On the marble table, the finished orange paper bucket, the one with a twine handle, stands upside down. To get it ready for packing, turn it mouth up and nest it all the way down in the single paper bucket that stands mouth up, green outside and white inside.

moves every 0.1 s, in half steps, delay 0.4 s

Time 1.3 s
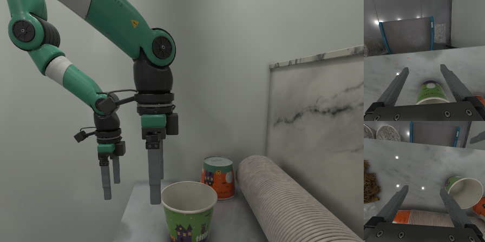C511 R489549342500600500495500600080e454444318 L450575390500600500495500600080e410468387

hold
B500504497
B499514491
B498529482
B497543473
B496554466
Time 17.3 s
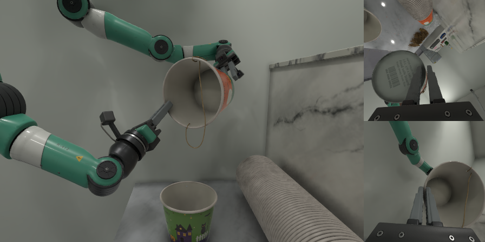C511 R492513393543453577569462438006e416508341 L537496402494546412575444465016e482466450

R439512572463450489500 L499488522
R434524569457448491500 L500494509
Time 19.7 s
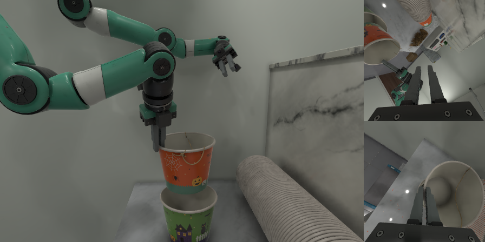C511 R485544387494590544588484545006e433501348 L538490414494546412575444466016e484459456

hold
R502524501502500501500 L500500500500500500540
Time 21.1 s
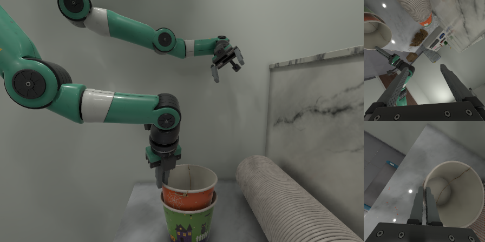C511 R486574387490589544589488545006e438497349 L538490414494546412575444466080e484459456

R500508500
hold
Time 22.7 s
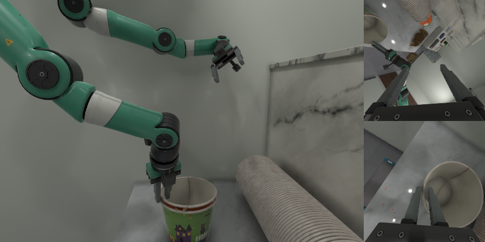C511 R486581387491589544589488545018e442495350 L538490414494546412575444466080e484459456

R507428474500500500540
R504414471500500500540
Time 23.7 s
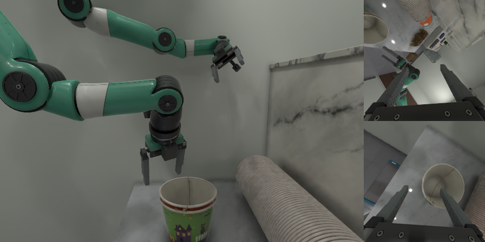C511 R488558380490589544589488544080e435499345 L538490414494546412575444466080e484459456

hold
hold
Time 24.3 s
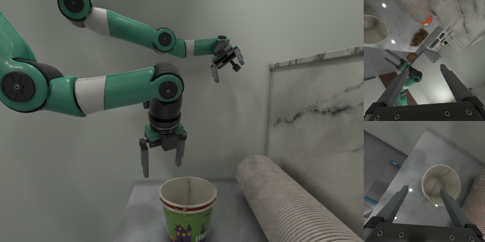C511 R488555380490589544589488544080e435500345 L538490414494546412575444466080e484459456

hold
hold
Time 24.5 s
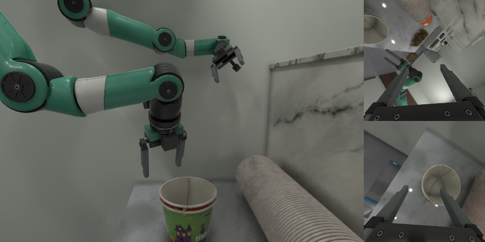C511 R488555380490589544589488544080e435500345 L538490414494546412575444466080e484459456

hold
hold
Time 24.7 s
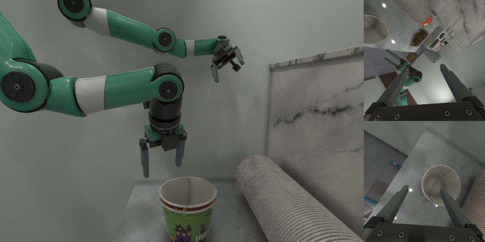C511 R488555380490589544589488544080e435500345 L538490414494546412575444466080e484459456

hold
hold
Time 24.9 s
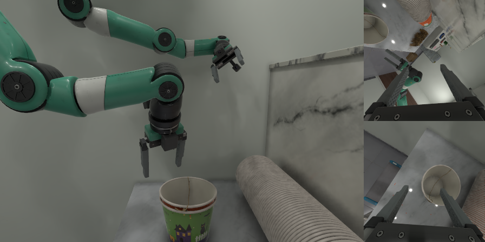C511 R488555380490589544589488544080e435500345 L538490414494546412575444466080e484459456

hold
hold
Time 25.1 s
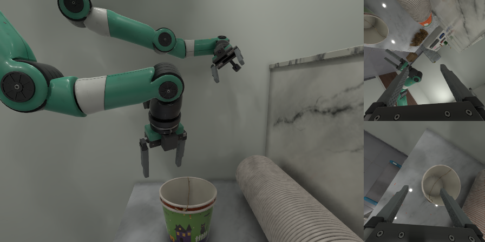C511 R488555380490589544589488544080e435500345 L538490414494546412575444466080e484459456

hold
hold
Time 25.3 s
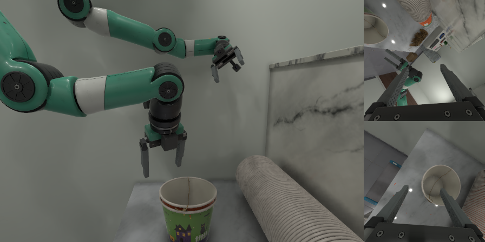C511 R488555380490589544589488544080e435500345 L538490414494546412575444466080e484459456

hold
hold
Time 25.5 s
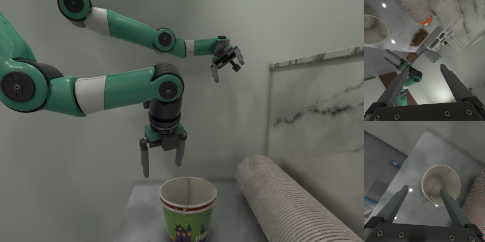C511 R488555380490589544589488544080e435500345 L538490414494546412575444466080e484459456

hold
hold
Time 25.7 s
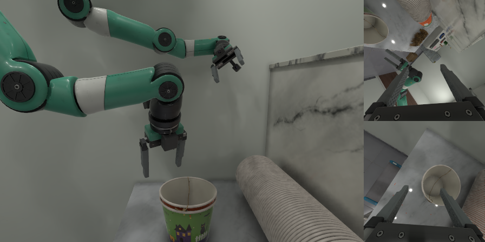C511 R488555380490589544589488544080e435500345 L538490414494546412575444466080e484459456

done
